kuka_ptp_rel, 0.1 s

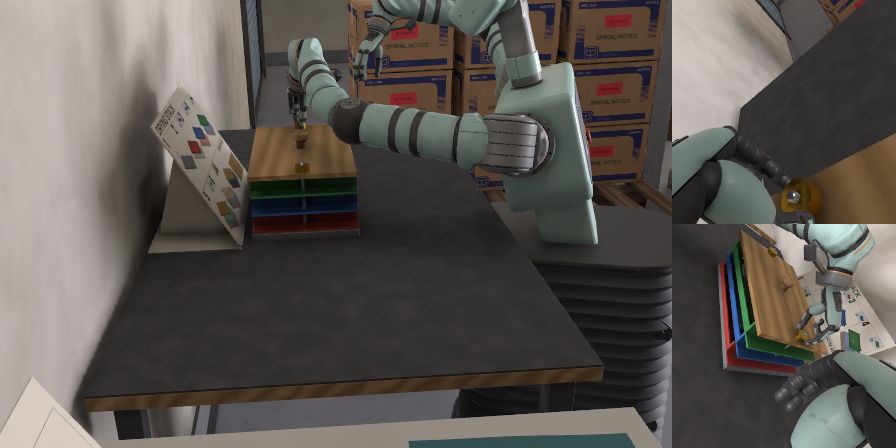R joints 120 100 -90 89 164 -91 -23, 516 -366 1048, 1 0 -100, 43 90 0, 45, tips 13 11 105, 17 68 105, 3 68 105. L joints 107 16 -51 54 96 -85 32, 639 -126 979, 1 0 -100, -64 77 -1, 12, tips 13 -22 104, 12 -56 105, 6 -38 52. Torso joints 139. Base. Camera 47 1515 1444, 27 -88 -39, -96 -28 -3

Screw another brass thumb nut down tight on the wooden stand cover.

R: GRIP(45.0)
L: PTP_REL {A1 0.00, A2 -0.01, A3 0.00, A4 -0.05, A5 0.01, A6 0.02, A7 -0.05}
L: GRIP(12.2)
L: SET_thumb({thumb_x 0.1, thumb_y 2.2, thumb_z 0.1})
L: SET_index({index_x 0.0, index_y -2.2, index_z 0.1})
